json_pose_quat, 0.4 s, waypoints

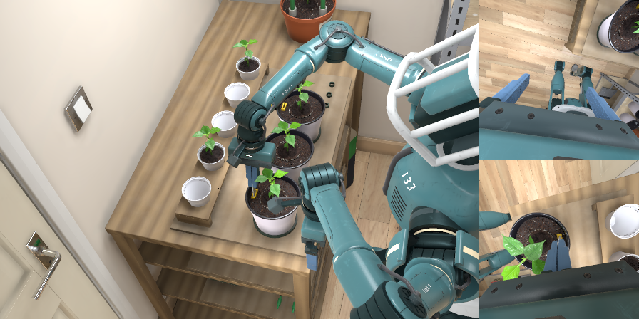R 489 -16 1012, 0 21 -98, 100 0 0, 1. L 279 178 1125, 0 0 -100, -1 -100 0, 110. Base. Camera 174 730 2111, 26 -57 -78, -95 -29 -11
{"right": {"position": [0.489, -0.016, 1.012], "rotation": [0.075, -0.702, -0.704, -0.074], "gripper": 0.001}, "left": {"position": [0.279, 0.178, 1.125], "rotation": [0.000, -1.000, 0.004, 0.001], "gripper": 0.110}, "base": [0.000, 0.000, 0.000]}

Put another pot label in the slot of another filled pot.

{"right": {"position": [0.489, -0.016, 1.011], "gripper": 0.015}, "left": {"position": [0.280, 0.178, 1.125]}}
